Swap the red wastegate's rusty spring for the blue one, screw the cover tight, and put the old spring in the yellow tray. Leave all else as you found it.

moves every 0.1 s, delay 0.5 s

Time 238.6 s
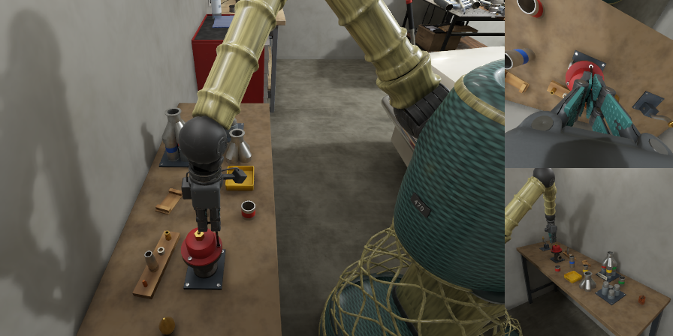C539 R476627362495600500486499401004e535496438

R504500502502526501500e513494475
R502496501503512501500
R500494500503498500500
R499495499502483500500
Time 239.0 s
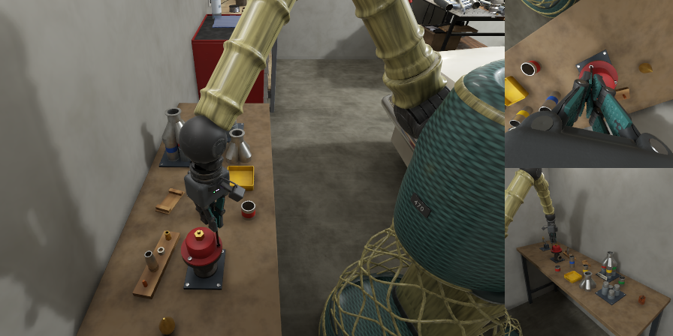C539 R477627364497600502422499437004e543490426

R498498498500469500500
R496500497500455499500e480510535
R495500495500446499500e475515543
R496500494499444499500e475518543
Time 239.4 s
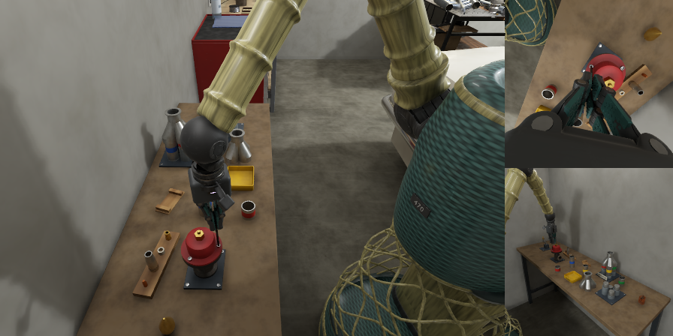C539 R479626365498600505403500475004e549487416

R498500493499444500500e476521542
R499500493499444500500e476524541
R500500493500444499500e476526539
R501500493500444499500e476528537
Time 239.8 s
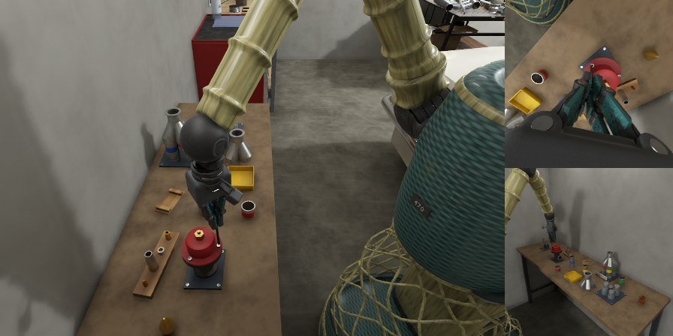C539 R477625364495600505430501429004e542490428

R503500493499444500500e478529534
R505500494499444500500e480530531
R506500496500444499500e481531528
R506500497500445499500e482530524
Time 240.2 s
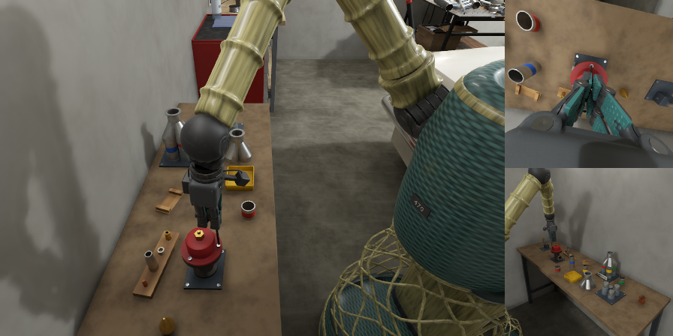C539 R477626361493600500508500400004e532500446

R506500497500446500500e484528521
R506500499499447500500e486527518
R507500500500446499500e487527516
R506500502500446499500e488525513
